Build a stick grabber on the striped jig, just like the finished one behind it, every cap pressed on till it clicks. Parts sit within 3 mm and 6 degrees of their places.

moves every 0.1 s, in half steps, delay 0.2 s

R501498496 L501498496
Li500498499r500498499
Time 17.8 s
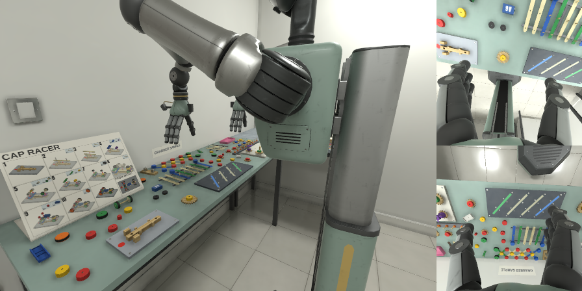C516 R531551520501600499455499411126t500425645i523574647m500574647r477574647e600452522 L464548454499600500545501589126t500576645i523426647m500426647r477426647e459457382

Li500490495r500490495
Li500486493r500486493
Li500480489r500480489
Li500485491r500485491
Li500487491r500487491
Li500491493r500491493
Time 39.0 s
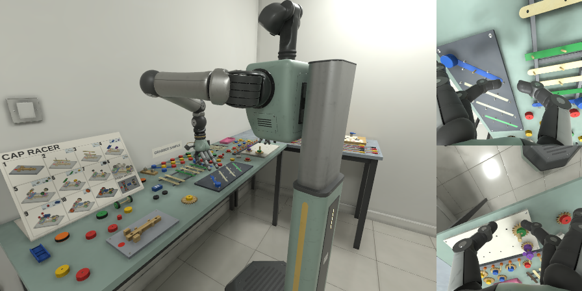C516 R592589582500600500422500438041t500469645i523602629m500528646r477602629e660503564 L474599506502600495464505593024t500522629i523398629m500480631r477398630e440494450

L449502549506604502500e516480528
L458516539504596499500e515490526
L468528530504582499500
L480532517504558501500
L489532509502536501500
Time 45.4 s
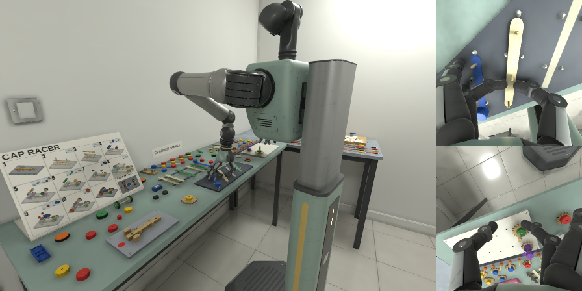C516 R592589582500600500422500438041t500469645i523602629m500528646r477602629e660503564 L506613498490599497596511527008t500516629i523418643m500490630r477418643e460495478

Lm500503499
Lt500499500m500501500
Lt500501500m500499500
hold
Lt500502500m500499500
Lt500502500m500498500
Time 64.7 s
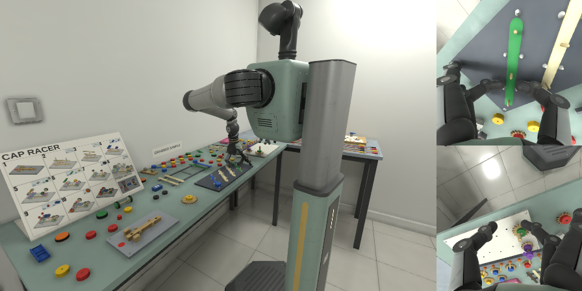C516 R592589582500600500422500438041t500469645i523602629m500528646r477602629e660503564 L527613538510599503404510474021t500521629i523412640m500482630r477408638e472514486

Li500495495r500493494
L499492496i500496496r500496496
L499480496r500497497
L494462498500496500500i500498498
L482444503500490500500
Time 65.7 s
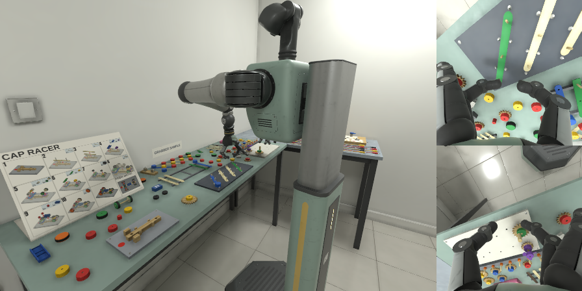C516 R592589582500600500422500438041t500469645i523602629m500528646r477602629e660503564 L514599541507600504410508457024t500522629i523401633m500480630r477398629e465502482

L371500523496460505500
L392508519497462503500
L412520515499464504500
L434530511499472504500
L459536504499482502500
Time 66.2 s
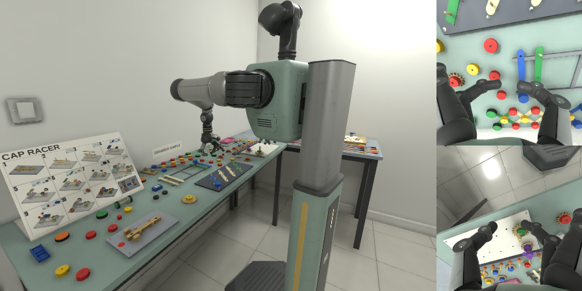C516 R592589582500600500422500438041t500469645i523602629m500528646r477602629e660503563 L481600547503600502432503427024t500522629i523398629m500480630r477398629e460504478

L479532500499488502500
L492520500
L500508500
hold
L501500496
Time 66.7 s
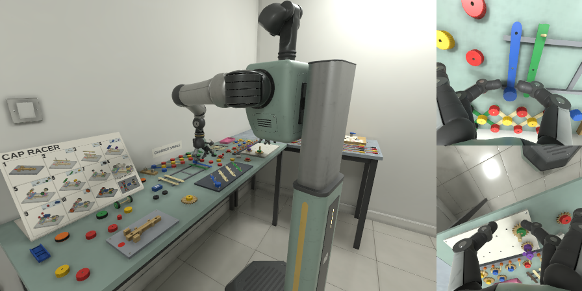C516 R592589582500600500422500438041t500469645i523602629m500528646r477602629e660503563 L473608549501600501442501418024t500522629i523398629m500480630r477398629e462508480

hold
hold
L500506494
L499516491
L499524491
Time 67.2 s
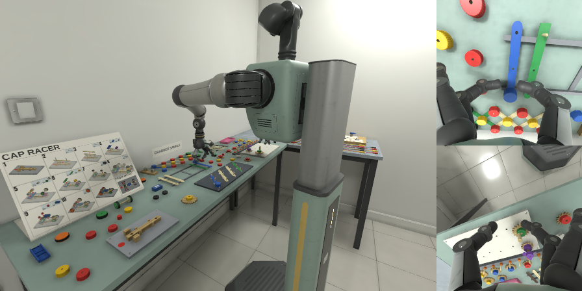C516 R592589582500600500422500438041t500469645i523602629m500528646r477602629e660503563 L473609548501600501442502418024t500522629i523398629m500480630r477398629e462509479

L500526494
L501520496
L501510498
hold
hold
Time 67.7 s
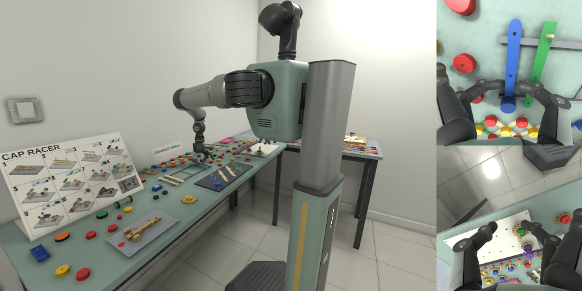C516 R592589582500600500422500438041t500469645i523602629m500528646r477602629e660503563 L473614548501600501442501418024t500522629i523398629m500480630r477398629e462512480

hold
Lt500497500m500503500
Lt500495500m500505500
hold
Lt500496500m500505500
Lm500505500
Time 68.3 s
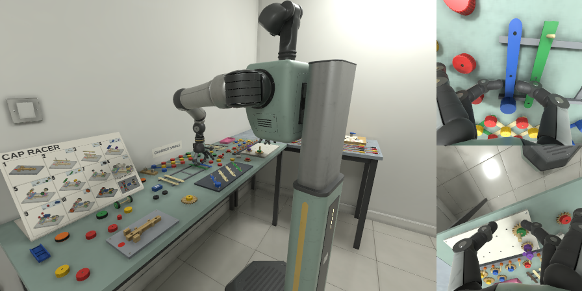C516 R592589582500600500422500438041t500469645i523602629m500528646r477602629e660503564 L473614548501600501442501418016t500518629i523398629m500484630r477398629e463512480

Lt500497500m500505500
Lt500497500m500505500
Lt500500499m500501499
Lt500499498i500504503m500504497r500504504
Lt500498498i500506505m500505497r500506505
L499494497t500497499i500506505r500506505
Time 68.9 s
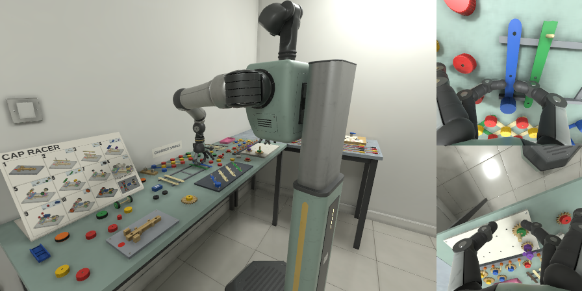C516 R592589582500600500422500438041t500469645i523602629m500528646r477602629e660503563 L473614548501600501442502418011t500516629i523399630m500488630r477398630e462512480

L499482496i500506505r500506505e501484504
L502462492500498500500i500507505r500506505
L505442483502494501500i500507505r500507505
L511434459503484499500i500507504r500503502e460456467
Re497496503 L519440424501474498500i500507504r500501501e448452446
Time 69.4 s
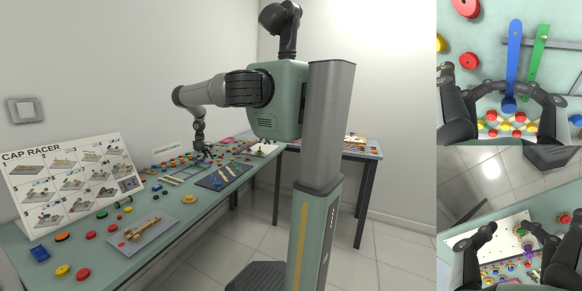C516 R592589582500600500422500438041t500469645i523602629m500528646r477602629e660503563 L473607547501600502444502417009t500516629i523409638m500489630r477408638e460507477

Re497500503 L531458399501468498500i500506503r500502501e442466432
L537476380503466499500i500505503e444472424
L541488368503464499500e449482421
L541496366501464496500m500504499r500503502e455502421
L540500372501466498500e463508430
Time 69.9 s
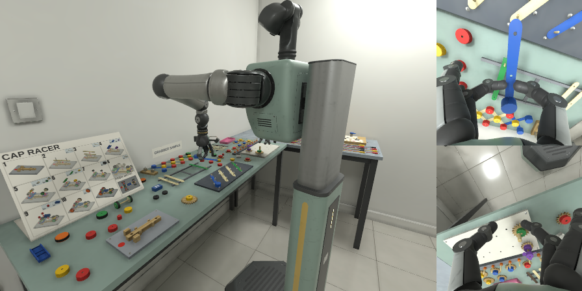C516 R592589582500600500422500438041t500469645i523602629m500528646r477602629e660503563 L481597519500600505470505405009t500516629i523417643m500489630r477412640e444498458

L536500383501466498500
L533508401501466498500
L525520420500470500500
L515530446500478500500
L511536466500486500500
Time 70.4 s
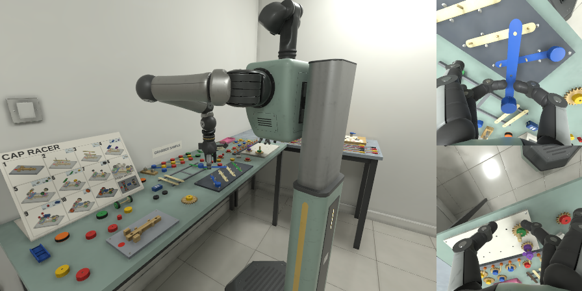C516 R592589582500600500422500438041t500469645i523602629m500528646r477602629e660502564 L490599491499600507501507400009t500516629i523418643m500489630r477414642e437502443

L506530481500492500500
L502518492
L499510496
hold
hold
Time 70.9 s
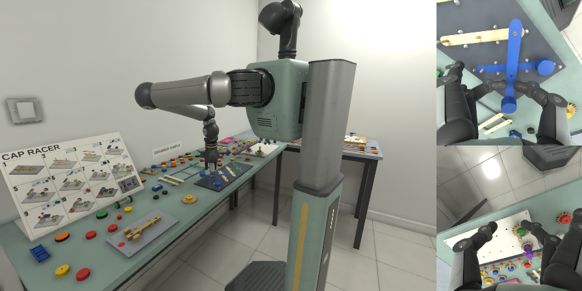C516 R592589582500600500422500438041t500469645i523602629m500528646r477602629e660502564 L491606486499600507509507401009t500516629i523418643m500489630r477414642e437507441

hold
L503504499
L503508499
L501510498
L501510498
L501508498
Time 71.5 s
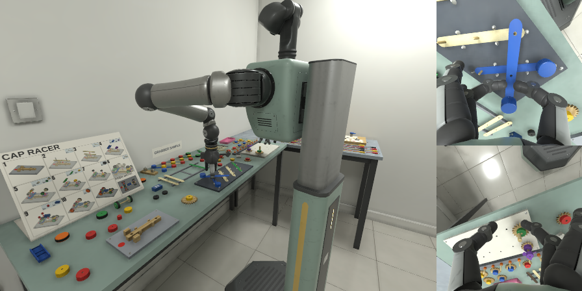C516 R592589582500600500422500438041t500469645i523602629m500528646r477602629e660502564 L491608486499600507509507401009t500516629i523418643m500489630r477414642e437508441

L501504498
hold
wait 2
L501500498
L501502498
L499504497
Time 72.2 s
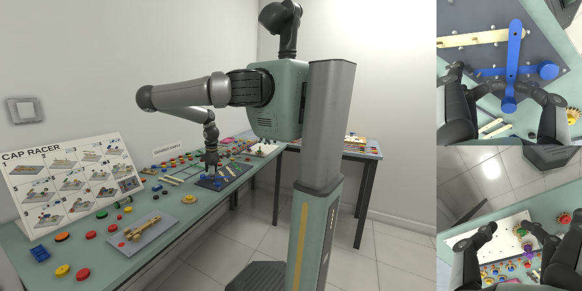C516 R592589582500600500422500438041t500469645i523602629m500528646r477602629e660502564 L491609486499600507509507401009t500516629i523418643m500489630r477414642e437510442

hold
L499502496
Le499496502
L501500496
L503500497
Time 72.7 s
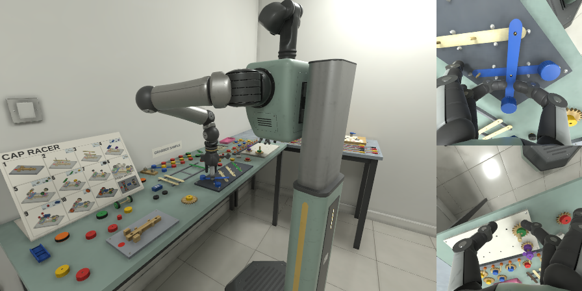C516 R592589582500600500422500438041t500469645i523602629m500528646r477602629e660503564 L491610486499600507509507401009t500516629i523418643m500489630r477414642e437510441

L503500499
L500502500
L498502499
L499504496
L499506496
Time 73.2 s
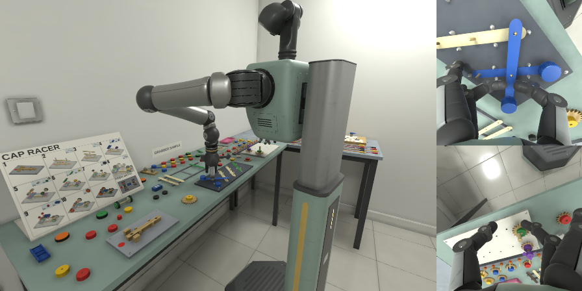C516 R592589582500600500422500438041t500469645i523602629m500528646r477602629e660503564 L491611486499600507509507401009t500516629i523418643m500489630r477414642e437510442

L501506498
L501504498
hold
hold
Lt500498499m500503499
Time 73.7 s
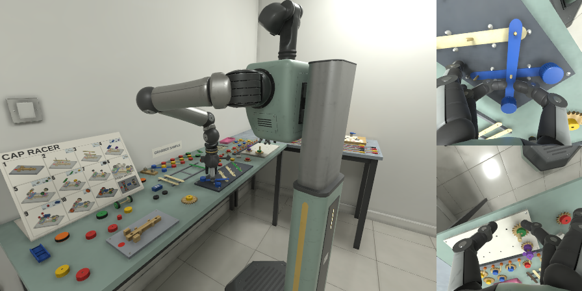C516 R592589582500600500422500438041t500469645i523602629m500528646r477602629e660503564 L491612486499600507509507401009t500516629i523418643m500489630r477414642e437511442

Lt500499500m500501500
Lt500501500m500499500
hold
Lt500502500m500498500
Lt500502500
Lt500504500m500496500
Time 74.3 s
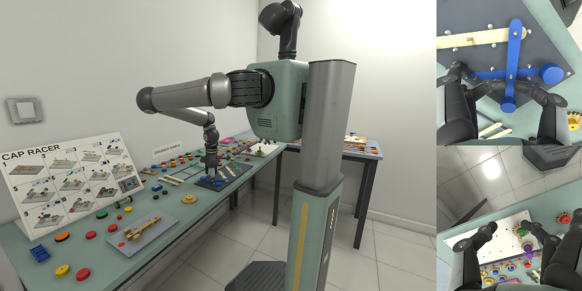C516 R592589582500600500422500438041t500469645i523602629m500528646r477602629e660503564 L491612486499600507509507401010t500516629i523418643m500488631r477414642e437511442

Lt500506500i500493496m500493500r500495496
Lt500504500i500487492r500490493
Lt500502500i500487491r500489492
Li500488491m500498500r500489492
Li500491493r500492494
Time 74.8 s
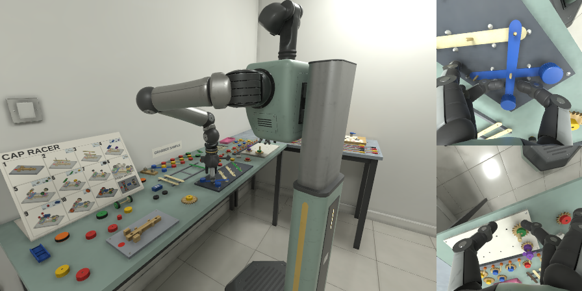C516 R592589582500600500422500438041t500469645i523602629m500528646r477602629e660503564 L491612486499600507509507401022t500522629i523409638m500482631r477408637e437511442

L501498498
L501486498r500498498
L498470499500502500500i500498499
L485452500500508500500r500498498
L467442498500516500500
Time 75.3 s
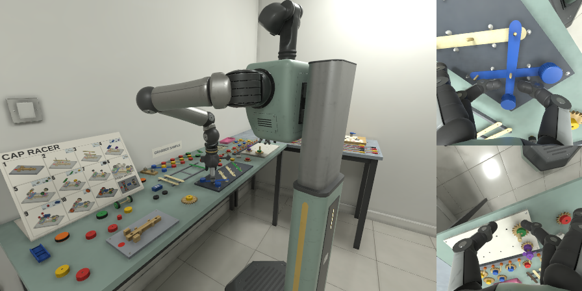C516 R592589582500600500422500438041t500469645i523602629m500528646r477602629e660503564 L491610486499600507509507401024t500522629i523398630m500480631r477399631e437509442

L430446503500526500500r500497497
L394462505500534500500i500498498e481456419
L368482507501538498500i500498498
L361494509500540500500
L361498509500540500500
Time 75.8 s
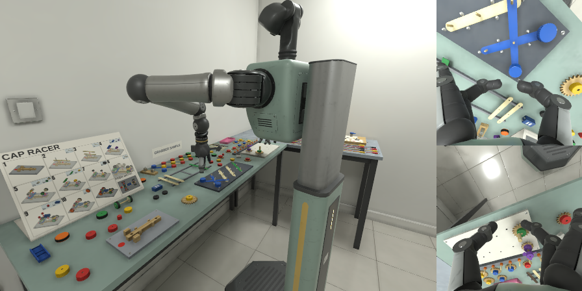C516 R592589582500600500422500438041t500469645i523602629m500528646r477602629e660503564 L473598488501600507486507401024t500522629i523399631m500480631r477400631e433498425

L369502510502540501500
L389516507502538501500e500498494
L413528504501534503500e501504511
L443536503501526503500e500508519
Re497492503 L466540500499518502500r500496497e500516519
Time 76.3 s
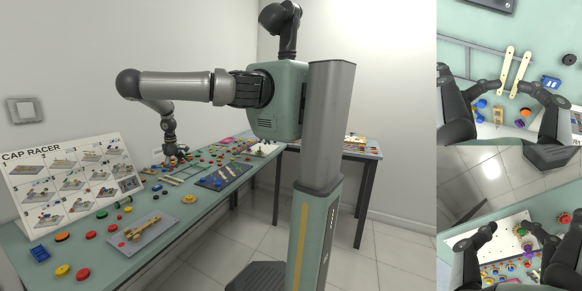C516 R592589582500600500422500438041t500469645i523602629m500528646r477602629e660504563 L437601491504600506450507414024t500522629i523399631m500480631r477400631e433498419

L484530497499510502500e500512515
L497516497r500498498e498510506
L500502500
hold
hold
